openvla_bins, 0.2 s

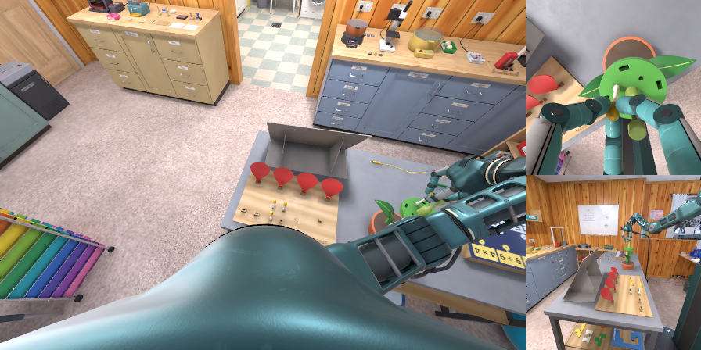R 505 60 569, -6 48 88, 7 88 -47, 8, tips 0 -12 152, 10 6 152, -11 7 152. Base. Camera 819, 0 -53 -85

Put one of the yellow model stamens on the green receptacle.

128 130 131 128 128 128 0 128 128 128 128 128 128 128 128 128 128 128 128
